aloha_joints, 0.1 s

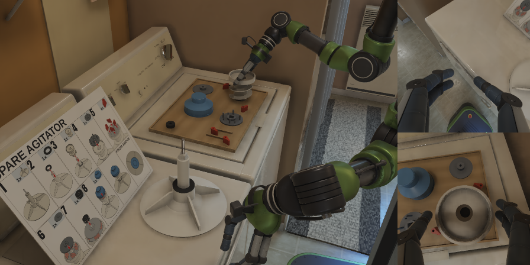R joints 30 -1 105 47 -91 65, 527 -355 114, 49 -9 -87, -17 -99 0, 117, tips 0 -68 145, 12 67 147, -12 66 147. L joints 57 -5 113 47 -93 69, 400 519 138, 39 31 -87, 62 -79 0, 36, tips 0 27 146, 12 -26 147, -12 -26 147. Torso joints 812. Base. Camera 341 1038 776, 21 -80 -56, -97 -26 1
[0.990, -0.091, 1.972, 0.823, -1.623, 1.208, 0.28, 0.000, 0.027, 0.146, 0.012, -0.026, 0.147, -0.012, -0.026, 0.147, 0.519, -0.018, 1.825, 0.823, -1.588, 1.141, 0.93, 0.000, -0.068, 0.145, 0.012, 0.067, 0.147, -0.012, 0.066, 0.147, 0.812, 0.000, 0.000, 0.000]

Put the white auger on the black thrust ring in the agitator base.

[0.990, -0.091, 1.972, 0.823, -1.623, 1.208, 0.29, 0.000, 0.028, 0.146, 0.012, -0.026, 0.146, -0.012, -0.026, 0.146, 0.518, -0.020, 1.816, 0.823, -1.578, 1.132, 0.93, 0.000, -0.068, 0.146, 0.012, 0.067, 0.147, -0.012, 0.066, 0.147, 0.812, 0.000, 0.000, 0.000]
